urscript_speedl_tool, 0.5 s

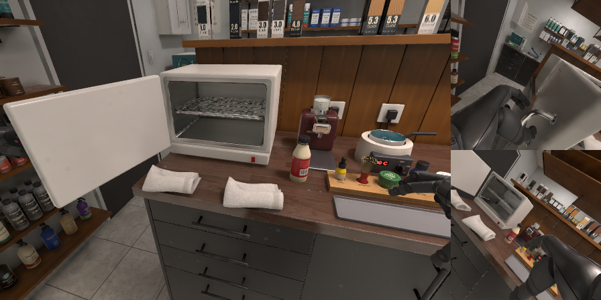R 305 272 252, -4 88 48, -7 -48 87, 94, tips 15 -7 124, 24 101 125, 7 101 125, -10 41 66, -21 39 60. L -481 239 491, 89 43 16, 18 1 -98, 41, tips 15 -19 124, 23 -75 125, 6 -75 125, -10 -40 66, -21 -39 60. Base. Head 17 23. Camera 1358, -1 47 88, 100 2 0

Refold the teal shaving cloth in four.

speedl(in_tool([0.000, 0.000, 0.001, 0.00, 0.00, 0.00]), a=5) # right
rq_move(7) # right
set_thumb([0.000, 0.000, 0.000]) # right
set_index([0.000, 0.000, 0.000]) # right
set_middle([0.000, 0.000, 0.000]) # right
set_ring([0.000, 0.000, 0.000]) # right
set_little([0.000, 0.000, 0.000]) # right
speedl(in_tool([-0.008, 0.054, -0.086, 0.07, -0.02, -0.04]), a=5) # left
rq_move(145) # left
set_thumb([0.000, 0.000, 0.000]) # left
set_index([0.000, 0.000, 0.000]) # left
set_middle([0.000, 0.000, 0.000]) # left
set_ring([0.000, 0.000, 0.000]) # left
set_little([0.000, 0.000, 0.000]) # left
set_base([0.000, 0.000, 0.000])
set_head([0.00, 0.00])
